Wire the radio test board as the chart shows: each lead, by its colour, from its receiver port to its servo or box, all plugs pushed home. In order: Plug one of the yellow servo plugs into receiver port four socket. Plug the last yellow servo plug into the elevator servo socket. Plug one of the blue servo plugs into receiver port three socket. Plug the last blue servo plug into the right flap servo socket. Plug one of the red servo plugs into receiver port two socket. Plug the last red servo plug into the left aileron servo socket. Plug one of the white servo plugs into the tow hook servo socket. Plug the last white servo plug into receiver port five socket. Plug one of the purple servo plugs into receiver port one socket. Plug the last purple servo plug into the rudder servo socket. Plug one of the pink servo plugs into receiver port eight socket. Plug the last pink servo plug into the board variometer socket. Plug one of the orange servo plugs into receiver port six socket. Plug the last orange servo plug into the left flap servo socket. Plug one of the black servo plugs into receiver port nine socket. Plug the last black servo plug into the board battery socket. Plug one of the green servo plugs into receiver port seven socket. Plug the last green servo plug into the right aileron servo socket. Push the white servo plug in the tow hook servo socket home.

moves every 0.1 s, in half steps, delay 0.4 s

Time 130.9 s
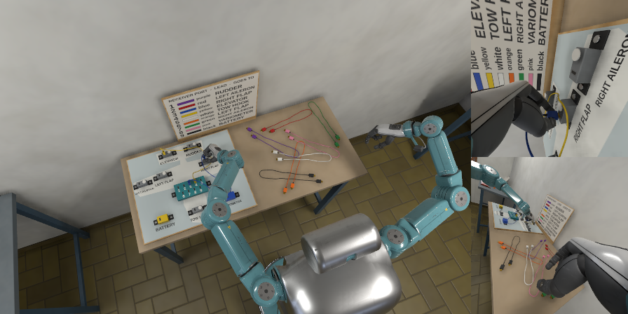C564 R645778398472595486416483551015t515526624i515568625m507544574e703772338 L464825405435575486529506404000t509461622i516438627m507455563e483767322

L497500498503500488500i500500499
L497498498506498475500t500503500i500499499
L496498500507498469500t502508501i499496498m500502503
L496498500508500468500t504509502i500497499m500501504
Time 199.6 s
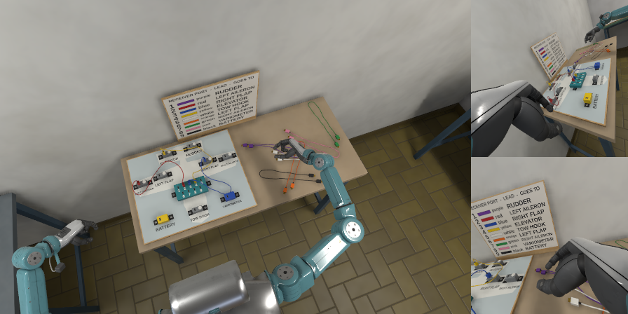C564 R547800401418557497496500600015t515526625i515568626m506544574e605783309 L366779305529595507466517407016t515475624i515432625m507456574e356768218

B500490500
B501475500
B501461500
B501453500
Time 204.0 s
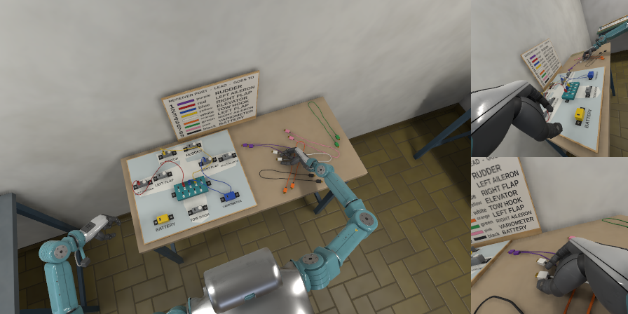C564 R559836408418557501501500600015t515526625i515568626m506544574e625796318 L388778311530595507465518408016t515475624i515432625m507456574e379768226

Rt498504500i499497500
Rt499507500i500495500
hold
Rt499506500i500493500
Rt498506500i500493500
Rt498506499i500493499
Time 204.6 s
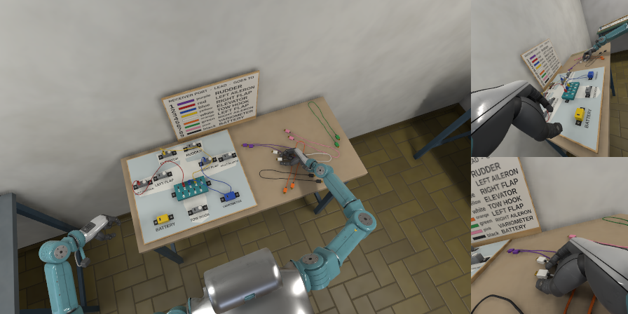C564 R559836409418557502502500600014t516527625i515567626m506544574e624796318 L388778311530595507465518408016t515475624i515432625m507456574e379768226

Rt498502499i500495499
Rt499506498i501492498m500500499
R499508497t500511496i502488496m500500497
Rt500515495i502484494
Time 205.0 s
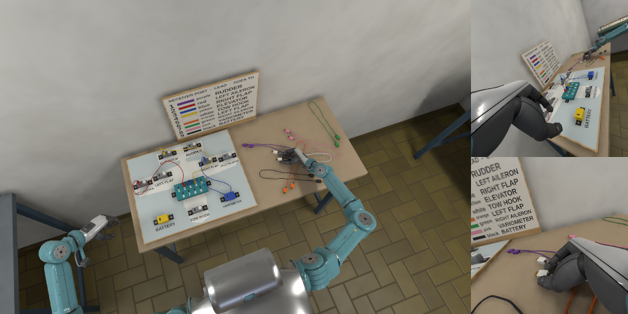C564 R558836409418557502502499600005t516533625i516562627m506544575e624796318 L388778311530595507465518408016t515475624i515432625m507456574e379768226

Rm500500497
Rm500500497
Rm500500497
Rm500500497
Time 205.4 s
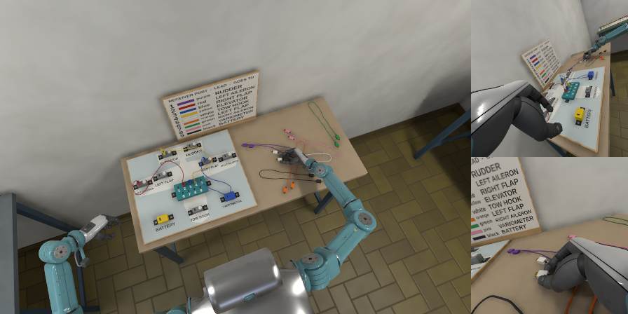C564 R558836409418557502502499600003t517534625i516560626m507544573e624796318 L388778311530595507465518408016t515475624i515432625m507456574e379768226

hold
Rm500500497
hold
R499504497
R501484498m500500497e506478501
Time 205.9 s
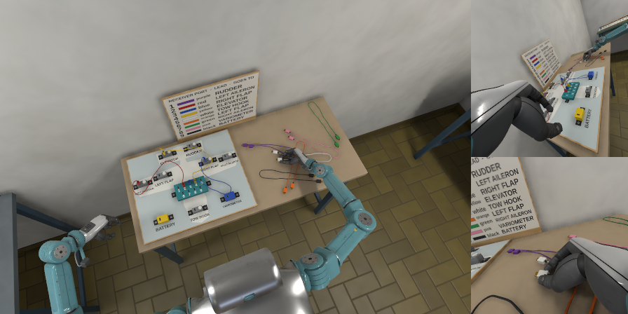C564 R558836409418557502502499600003t516534624i516560626m507544568e624796318 L388778311530595507465518408016t515475624i515432625m507456574e379768226

R504460498e513466499
R507428500503502502500t501512496i502488496m500500497
R508414498506502506500t500508498i501492498m500501498
R513402499508504510500t500507498i501493498m500500499
R517396499510504511500m500500501
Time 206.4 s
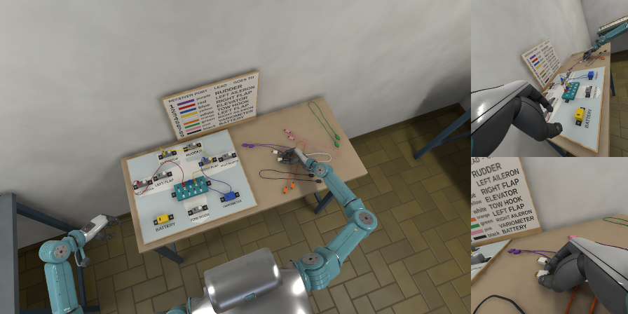C564 R559832409418557501502500600003t516534624i516560626m507544565e625793318 L388778312530595507465518408016t515475624i515432625m507456574e379768225

R520394498511504512500
R520396498511504512500t501507498m500500502
R520396498511504512500
R520396498513504513500
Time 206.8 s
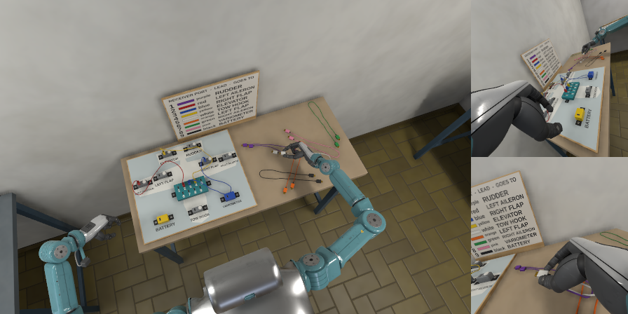C564 R561815408415553506504495600004t516534624i515560626m507545563e629787316 L388778311530595507465518408016t515475624i515432625m507456574e379768225

R521396497513504513500
R523398498513504513500
R524398499513506513500
R526398500513506513500
